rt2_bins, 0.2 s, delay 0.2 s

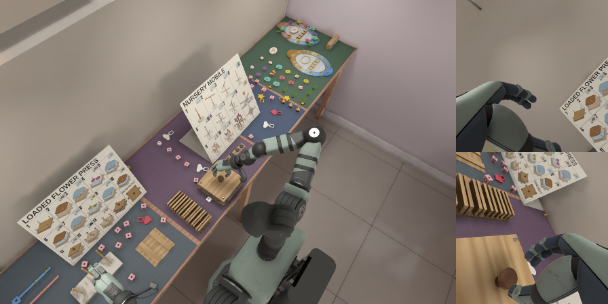R 424 -251 122, 8 3 -100, 87 49 9, 39, tips 13 13 105, 20 65 105, 5 65 105, -8 33 55. L 421 369 386, 71 0 -71, -71 -1 -71, 63, tips 12 -1 105, 20 -77 105, 5 -77 106, -8 -34 55. Base. Camera 31 314 1407, 29 -45 -84, -80 -59 4

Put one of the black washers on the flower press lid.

0 128 128 128 128 128 128 105 128 118 129 125 140 128 127 111 114 128 128 128 128 128 128 128 128 128 55 128 128 128 128 128 128 128 128 128 128 128 128 128 128 128
